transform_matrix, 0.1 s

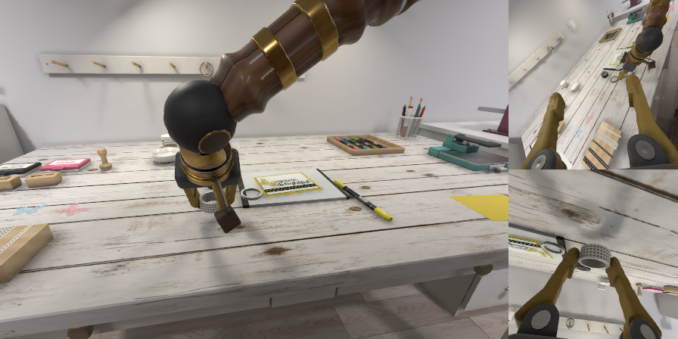R 544 1 48, 63 1 -78, -1 100 0, 46. L 415 263 294, 68 -67 -29, -73 -63 -24, 100. Camera 179 -15 250, 91 -15 -38, -17 -99 0
right matrix: -0.780 -0.009 0.625 0.544 -0.006 1.000 0.007 0.001 -0.625 0.001 -0.780 0.048; gripper: 0.046
left matrix: 0.023 -0.735 0.678 0.415 -0.378 -0.634 -0.675 0.263 0.926 -0.241 -0.292 0.294; gripper: 0.100

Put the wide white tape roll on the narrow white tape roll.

right matrix: -0.781 -0.009 0.625 0.558 -0.007 1.000 0.005 -0.026 -0.625 0.000 -0.781 0.082; gripper: 0.044
left matrix: 0.023 -0.735 0.678 0.414 -0.379 -0.634 -0.675 0.263 0.925 -0.241 -0.293 0.294
